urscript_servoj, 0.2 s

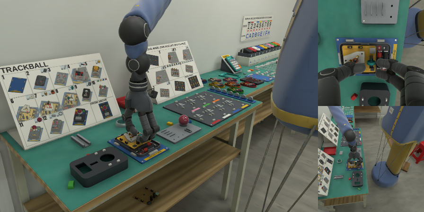R joints 93 13 -116 115 -65 -8 30, 571 48 39, 0 0 -100, -93 36 0, 24, tips 0 -24 159, 15 23 160, -15 22 160. Torso joints 748. Camera 165 733 483, 40 -83 -38, -90 -44 3
servoj([1.6257, 0.2346, -2.0305, 2.0015, -1.1414, -0.1342, 0.5233])
rq_move(214)
set_thumb([0.000, -0.024, 0.159])
set_index([0.015, 0.023, 0.160])
set_middle([-0.015, 0.022, 0.160])
set_torso([0.748])

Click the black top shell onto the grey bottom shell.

servoj([1.6481, 0.2358, -2.0098, 2.0157, -1.1591, -0.1095, 0.5386])
rq_move(195)
set_thumb([0.000, -0.032, 0.159])
set_index([0.015, 0.031, 0.160])
set_middle([-0.015, 0.031, 0.160])
